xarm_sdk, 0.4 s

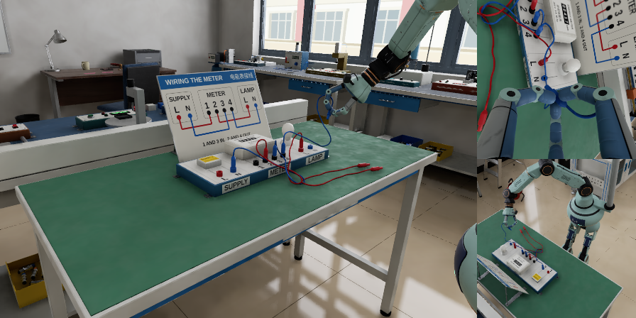R 539 -331 168, 60 32 -73, 66 -71 23, 9, tips 0 -10 130, 12 5 132, -12 6 133. Base. Camera 27 742 423, 61 -71 -35, -76 -65 2
arm.set_servo_cartesian([539.5, -331.2, 168.1, 162.5, -39.8, 54.3])
arm.set_gripper_position(54)
arm.move_thumb(0.0, -10.4, 129.9)
arm.move_index(12.4, 5.2, 132.4)
arm.move_middle(-12.5, 5.6, 133.2)
base.move(0.0, 0.0, 0.0)

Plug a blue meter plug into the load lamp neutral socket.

arm.set_servo_cartesian([563.5, -313.3, 160.6, 145.2, -30.9, 81.6])
arm.set_gripper_position(0)
arm.move_thumb(0.0, -9.0, 129.4)
arm.move_index(4.6, 3.0, 127.5)
arm.move_middle(-3.7, 1.8, 127.7)
